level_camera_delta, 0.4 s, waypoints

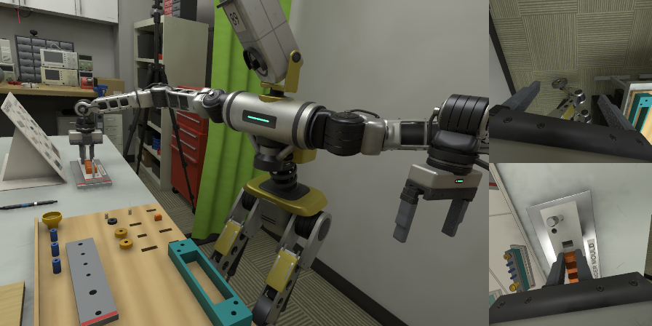R -584 398 1084, 0 100 0, 83 0 56, 20. L 354 235 453, 0 100 0, -95 0 -32, 110. Base. Camera 441, 3 30 95, 99 -11 0

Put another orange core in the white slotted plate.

R500499500500500499511 L500500500 B500500500
